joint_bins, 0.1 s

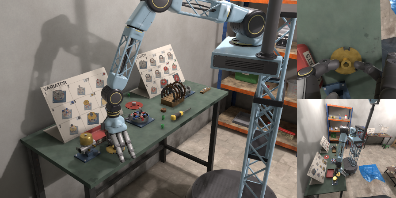R joints -43 70 6 87 -10 24 -94, 535 523 7, -2 2 -100, -85 53 3, 38, tips 0 -32 158, 30 120 161, 0 30 160, -30 125 156. Torso joints 740. Camera -128 1570 832, 38 -82 -42, -91 -42 0

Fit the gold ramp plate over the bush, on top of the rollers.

128 128 128 128 128 128 128 55 128 130 128 128 128 128 128 126 128 128 128 128 128
